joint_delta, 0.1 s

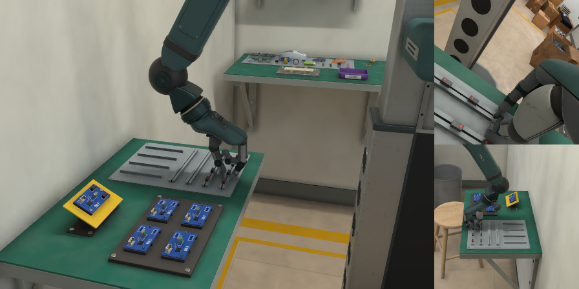R joints 86 70 80 68 -170, 66 -423 19, -10 1 -99, 7 100 1, 4, tips 15 33 124, 15 61 126, 7 43 74. Torso joints 755. Base. Camera 827 -257 427, -88 -22 -41, -25 97 0

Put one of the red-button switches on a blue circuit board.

R500499501499500496t500505500i501495500m500500500 B500500500
